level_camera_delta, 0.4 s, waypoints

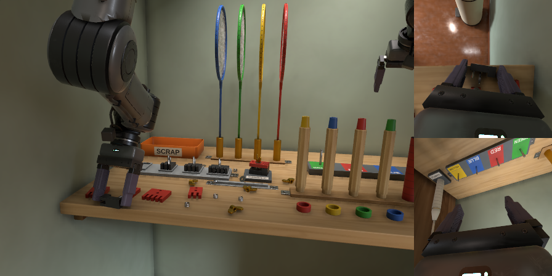R 499 50 832, 18 82 54, -94 -2 34, 94. L -216 300 681, -16 90 -41, -93 0 36, 68. Base. Camera 318, 0 22 97, 100 -1 0

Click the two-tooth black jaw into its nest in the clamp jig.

R500499500 L500500500500500500474 B500500500
